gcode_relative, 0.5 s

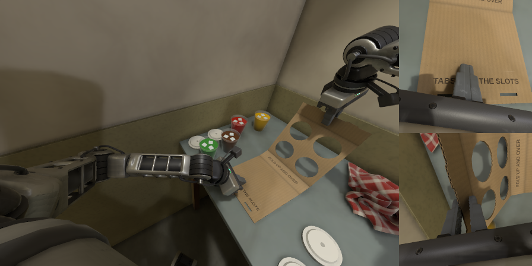R 602 -206 221, 24 -21 -95, -71 63 -32, 14. L 415 -6 18, 45 -57 -68, -79 -62 0, 0. Base. Camera 116 33 472, 69 29 -66, 39 -92 0

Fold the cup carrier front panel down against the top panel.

T1 G91 G1 X-6.6 Y5.7 Z-1.1 A-5.1 B-5.4 C0.3 S0.0
